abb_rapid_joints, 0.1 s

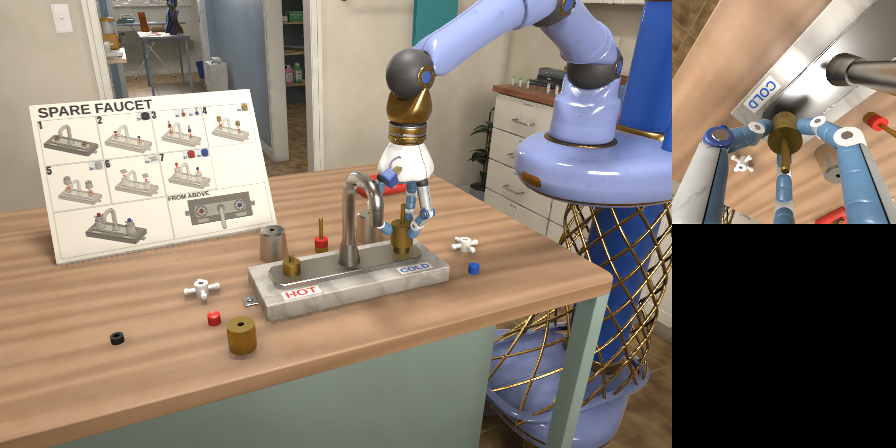R joints -25 59 -16 57 15 65 86, 643 191 928, 0 0 -100, 26 -97 0, 32, tips 0 -23 146, 21 12 146, -22 13 146. Torso joints 580. Base. Camera 1046 881 1290, -34 -84 -41, -93 38 -1
MoveAbsJ [-25.3,59.1,-15.6,57.2,14.9,65.4,85.8], vmax, fine, tool0;
g_MoveTo 32.3;
Set_thumb [0.0,-22.5,146.4];
Set_index [21.4,12.4,146.2];
Set_middle [-21.7,12.8,146.4];
Set_torso [579.8];
Set_base [0.0,0.0,0.0];

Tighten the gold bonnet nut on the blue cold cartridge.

MoveAbsJ [-26.0,58.8,-16.8,57.8,15.9,64.8,91.3], vmax, fine, tool0;
g_MoveTo 17.4;
Set_thumb [0.0,-10.2,141.3];
Set_index [5.7,4.5,139.1];
Set_middle [-6.7,1.7,138.4];
Set_base [0.0,-0.1,0.0];
